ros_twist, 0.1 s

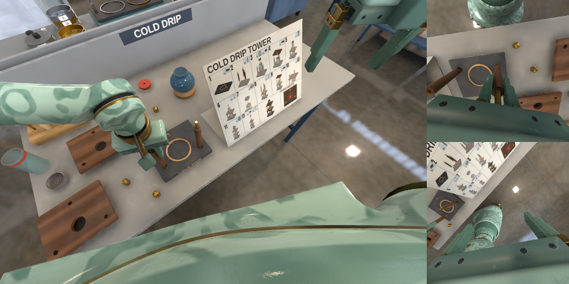R 350 -306 1100, 0 0 -100, -18 -98 0, 110. L 371 100 866, 0 0 -100, -2 100 0, 21. Base. Camera 152 -16 1295, 45 -11 -89, -24 -97 0

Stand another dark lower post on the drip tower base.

right_twist: {linear: {x: 0.000, y: 0.000, z: 0.000}, angular: {x: 0.00, y: 0.00, z: 0.00}}
right_gripper: {position: 0.110}
left_twist: {linear: {x: 0.005, y: 0.003, z: -0.016}, angular: {x: 0.01, y: 0.05, z: 0.00}}
left_gripper: {position: 0.000}
cmd_vel: {linear: {x: 0.000, y: 0.000}, angular: {z: 0.00}}
